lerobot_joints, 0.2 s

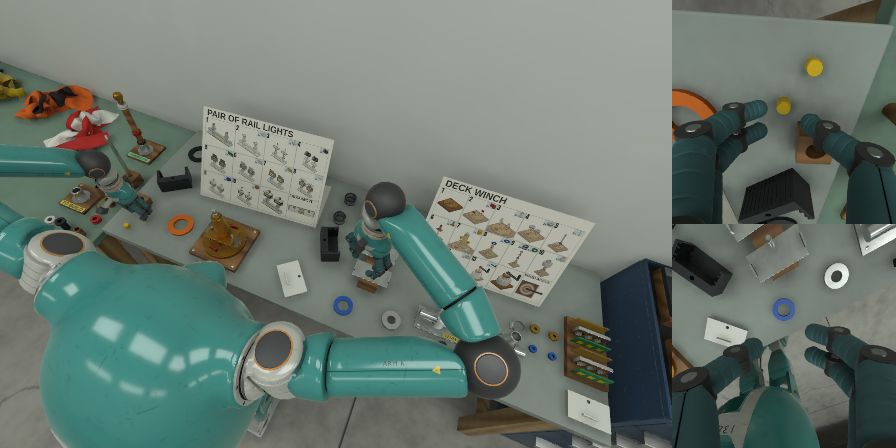R joints 101 99 -64 128 -64 96 -10, 329 -303 255, 1 0 -100, -43 -90 -1, 38, tips 0 -28 146, 12 27 147, -12 26 146. L joints 70 112 -81 131 -93 56 128, 316 417 50, 10 0 -100, 0 100 0, 29, tips 0 24 145, 12 -23 146, -12 -23 147. Torso joints 468. Base. Camera -61 -318 954, 54 14 -83, 36 -93 9
{"right_j1.pos": 100.8, "right_j2.pos": 99.0, "right_j3.pos": -63.8, "right_j4.pos": 127.8, "right_j5.pos": -63.9, "right_j6.pos": 95.8, "right_j7.pos": -9.7, "right_grip.pos": 30, "right_thumb_x.pos": 0.0, "right_thumb_y.pos": -28.2, "right_thumb_z.pos": 145.6, "right_index_x.pos": 11.5, "right_index_y.pos": 26.7, "right_index_z.pos": 146.9, "right_middle_x.pos": -11.5, "right_middle_y.pos": 26.4, "right_middle_z.pos": 146.5, "left_j1.pos": 69.8, "left_j2.pos": 111.6, "left_j3.pos": -80.6, "left_j4.pos": 130.5, "left_j5.pos": -92.8, "left_j6.pos": 56.4, "left_j7.pos": 128.2, "left_grip.pos": 23, "left_thumb_x.pos": 0.0, "left_thumb_y.pos": 23.8, "left_thumb_z.pos": 145.2, "left_index_x.pos": 11.5, "left_index_y.pos": -22.6, "left_index_z.pos": 146.4, "left_middle_x.pos": -11.5, "left_middle_y.pos": -22.7, "left_middle_z.pos": 146.7, "t1.pos": 467.7, "forward.pos": 0.0, "left.pos": 0.0, "turn_left.pos": 0.0}

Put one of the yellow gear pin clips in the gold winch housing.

{"right_j1.pos": 97.8, "right_j2.pos": 107.9, "right_j3.pos": -63.4, "right_j4.pos": 126.1, "right_j5.pos": -63.7, "right_j6.pos": 96.5, "right_j7.pos": -20.4, "right_grip.pos": 30, "right_thumb_x.pos": 0.0, "right_thumb_y.pos": -28.6, "right_thumb_z.pos": 144.8, "right_index_x.pos": 11.5, "right_index_y.pos": 26.6, "right_index_z.pos": 147.0, "right_middle_x.pos": -11.5, "right_middle_y.pos": 26.5, "right_middle_z.pos": 146.4, "left_j1.pos": 69.8, "left_j2.pos": 111.7, "left_j3.pos": -80.6, "left_j4.pos": 130.5, "left_j5.pos": -92.8, "left_j6.pos": 56.5, "left_j7.pos": 128.0, "left_grip.pos": 24, "left_thumb_x.pos": 0.0, "left_thumb_y.pos": 23.6, "left_thumb_z.pos": 145.4, "left_index_x.pos": 11.5, "left_index_y.pos": -22.9, "left_index_z.pos": 147.0, "left_middle_x.pos": -11.5, "left_middle_y.pos": -23.0, "left_middle_z.pos": 146.8, "t1.pos": 467.7, "forward.pos": 0.1, "left.pos": 0.0, "turn_left.pos": 0.0}
